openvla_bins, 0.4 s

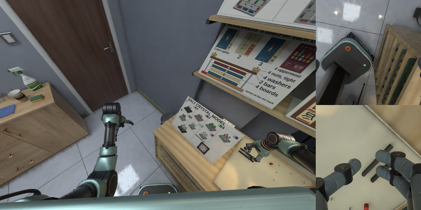R 601 323 693, 1 65 76, 12 -75 65, 18, tips 0 -18 145, 12 17 147, -12 17 147. L -232 176 713, 0 66 75, 65 -57 50, 126, tips 0 75 145, 12 -74 147, -12 -74 147. Base. Camera 1619, 0 -66 -76

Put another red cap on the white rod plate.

124 139 120 128 117 119 40 128 127 128 128 129 128 128 128 128 128 128 128 128 128 128 255 128 128 128 128 128 128 128 128 128 128 128 128
